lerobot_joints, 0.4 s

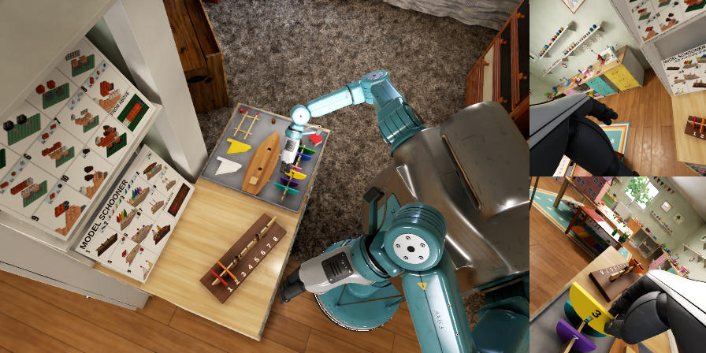R joints -42 54 27 105 103 -52 -72, 277 -424 139, 9 11 -99, 67 73 14, 1, tips 15 38 124, 21 54 125, 4 55 125. L joints 121 16 -61 84 77 -115 63, 448 71 670, 0 0 -100, -100 0 0, 96, tips 15 12 123, 21 -106 124, 4 -106 125. Torso joints 402. Base. Camera 568 146 1273, -15 -44 -88, -95 33 0
{"right_j1.pos": -42.5, "right_j2.pos": 53.6, "right_j3.pos": 27.1, "right_j4.pos": 105.0, "right_j5.pos": 103.0, "right_j6.pos": -51.9, "right_j7.pos": -71.5, "right_grip.pos": 1, "right_thumb_x.pos": 14.9, "right_thumb_y.pos": 38.4, "right_thumb_z.pos": 124.3, "right_index_x.pos": 20.6, "right_index_y.pos": 54.4, "right_index_z.pos": 125.5, "right_middle_x.pos": 3.9, "right_middle_y.pos": 54.6, "right_middle_z.pos": 125.3, "left_j1.pos": 121.2, "left_j2.pos": 16.1, "left_j3.pos": -60.8, "left_j4.pos": 84.3, "left_j5.pos": 77.4, "left_j6.pos": -115.1, "left_j7.pos": 63.1, "left_grip.pos": 100, "left_thumb_x.pos": 15.2, "left_thumb_y.pos": 12.0, "left_thumb_z.pos": 123.1, "left_index_x.pos": 21.2, "left_index_y.pos": -105.7, "left_index_z.pos": 124.2, "left_middle_x.pos": 4.1, "left_middle_y.pos": -106.2, "left_middle_z.pos": 125.3, "t1.pos": 401.6, "forward.pos": 0.0, "left.pos": 0.0, "turn_left.pos": 0.0}

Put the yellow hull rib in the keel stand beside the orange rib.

{"right_j1.pos": -33.4, "right_j2.pos": 60.4, "right_j3.pos": 10.4, "right_j4.pos": 118.6, "right_j5.pos": 81.4, "right_j6.pos": -37.5, "right_j7.pos": -38.1, "right_grip.pos": 0, "right_thumb_x.pos": 16.8, "right_thumb_y.pos": 52.8, "right_thumb_z.pos": 119.2, "right_index_x.pos": 20.4, "right_index_y.pos": 45.4, "right_index_z.pos": 122.2, "right_middle_x.pos": 4.2, "right_middle_y.pos": 50.1, "right_middle_z.pos": 123.3, "left_j1.pos": 121.1, "left_j2.pos": 16.2, "left_j3.pos": -60.8, "left_j4.pos": 84.4, "left_j5.pos": 77.4, "left_j6.pos": -115.1, "left_j7.pos": 63.2, "left_grip.pos": 100, "left_thumb_x.pos": 15.2, "left_thumb_y.pos": 12.0, "left_thumb_z.pos": 123.1, "left_index_x.pos": 21.2, "left_index_y.pos": -105.7, "left_index_z.pos": 124.2, "left_middle_x.pos": 4.1, "left_middle_y.pos": -106.2, "left_middle_z.pos": 125.3, "t1.pos": 401.9, "forward.pos": 0.0, "left.pos": 0.0, "turn_left.pos": 0.0}
